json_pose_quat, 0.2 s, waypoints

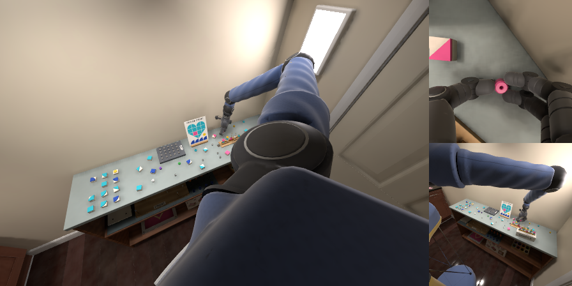R 511 -888 4, 16 -2 -99, 23 -97 6, 11, tips 0 -19 158, 15 14 160, -15 14 159. Base. Head -58 48. Camera 95 -79 878, 35 -57 -75, -85 -52 0
{"arm": {"position": [0.511, -0.888, 0.004], "rotation": [0.021, 0.990, 0.117, 0.078], "gripper": 0.011, "thumb": [0.000, -0.019, 0.158], "index": [0.015, 0.014, 0.160], "middle": [-0.015, 0.014, 0.159]}, "base": [0.000, 0.000, 0.000], "head": [-1.021, 0.837]}

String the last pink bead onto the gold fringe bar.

{"arm": {"position": [0.512, -0.888, 0.003], "gripper": 0.008, "thumb": [0.000, -0.017, 0.157], "index": [0.015, 0.013, 0.160], "middle": [-0.015, 0.012, 0.159]}}
